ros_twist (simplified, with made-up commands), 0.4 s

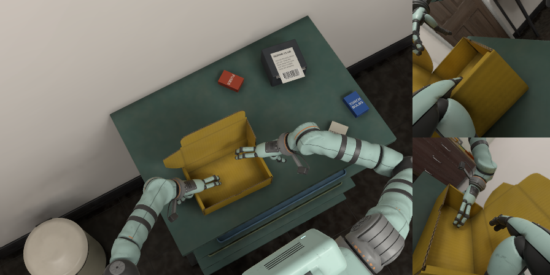R 439 -204 886, 11 14 -98, 60 78 18, 81, tips 13 -31 89, 18 110 90, 3 111 91. L 486 -8 780, -1 -9 -100, 14 99 -9, 81, tips 13 31 89, 18 -110 89, 3 -111 91. Base. Camera 37 166 2469, 33 -16 -93, -56 -82 -5

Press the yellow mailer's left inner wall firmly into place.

right_twist: {linear: {x: 0.000, y: 0.035, z: -0.006}, angular: {x: -0.05, y: 0.03, z: 0.15}}
right_gripper: {position: 0.081}
right_thumb: {thumb_x: 0.000, thumb_y: 0.000, thumb_z: 0.000}
right_index: {index_x: 0.000, index_y: 0.000, index_z: 0.000}
right_middle: {middle_x: 0.000, middle_y: 0.000, middle_z: 0.000}
left_twist: {linear: {x: 0.000, y: 0.007, z: 0.048}, angular: {x: -0.03, y: 0.01, z: 0.00}}
left_gripper: {position: 0.081}
left_thumb: {thumb_x: -0.006, thumb_y: -0.001, thumb_z: 0.001}
left_index: {index_x: 0.000, index_y: 0.000, index_z: 0.000}
left_middle: {middle_x: 0.000, middle_y: 0.000, middle_z: 0.000}
cmd_vel: {linear: {x: 0.000, y: 0.000}, angular: {z: 0.000}}
